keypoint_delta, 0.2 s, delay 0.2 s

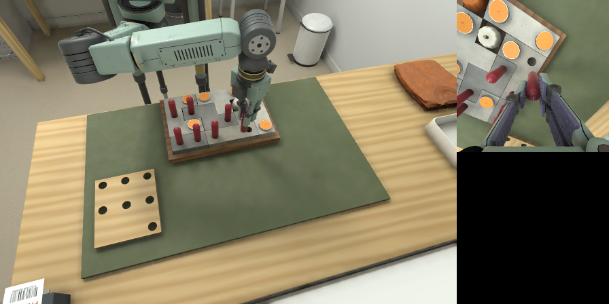R 63 552 465, 0 100 0, 70 0 -71, 19. Base. Camera 701, 2 85 53, 100 -3 0

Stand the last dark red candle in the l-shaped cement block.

R517516519504501498498501504 B500500500
